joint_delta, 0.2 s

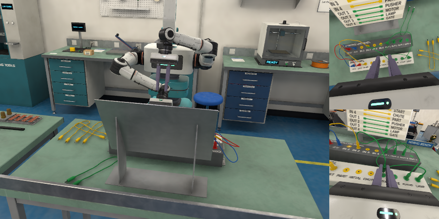R joints 92 5 -115 104 -157 86 116, 569 23 96, 90 1 -44, 2 -100 0, 13. L joints 115 8 -90 55 -85 94 47, 612 56 311, 32 -1 -95, 0 -100 1, 30. Torso joints 359. Base. Camera 1823 280 725, -91 -15 -39, -18 98 3

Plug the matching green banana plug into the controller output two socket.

R500500500500500500500488 L500500500499500500500500 B500500500
